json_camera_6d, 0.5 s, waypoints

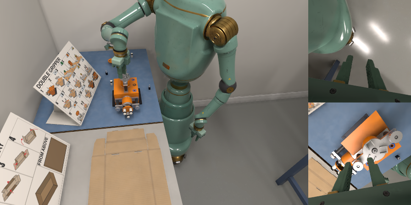R -171 -153 1029, -5 70 71, 33 -66 67, 34. L 293 254 1384, -3 70 71, 63 57 -53, 30. Base. Camera 1638, 3 -70 -71
{"right": {"position": [-0.171, -0.153, 1.029], "rotation": [-0.942, -0.270, 0.199, 0.332, -0.660, 0.674], "gripper": 0.034}, "left": {"position": [0.293, 0.254, 1.384], "rotation": [0.777, -0.432, 0.458, 0.629, 0.570, -0.530], "gripper": 0.030}, "base": [0.000, 0.000, 0.000]}

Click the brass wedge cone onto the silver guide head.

{"right": {"position": [-0.286, -0.248, 1.109], "rotation": [-0.934, -0.323, 0.152, 0.338, -0.662, 0.669], "gripper": 0.033}, "left": {"position": [0.292, 0.254, 1.384], "rotation": [0.777, -0.432, 0.458, 0.629, 0.569, -0.530], "gripper": 0.030}, "base": [0.000, 0.000, 0.000]}
